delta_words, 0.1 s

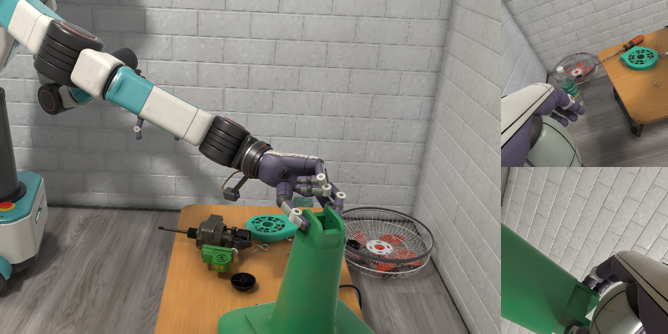R 124 405 704, 30 28 -91, 95 0 31, 36, tips 14 19 122, 24 70 123, 5 71 124, -8 29 64, -17 31 57. L -233 529 1351, 0 94 -33, -98 -6 -16, 88, tips 15 4 122, 21 -98 120, 4 -99 123, -13 -100 119, -28 -98 101. Camera 951, 2 41 91, 100 -4 0

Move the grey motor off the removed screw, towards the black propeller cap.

R left 1 away 1 tipaway 0 close 15t503547477i496474491m500475489r500500499l501500501 L right 0 tipaway 0t500500500i500500500m500500500r501499500l500500500
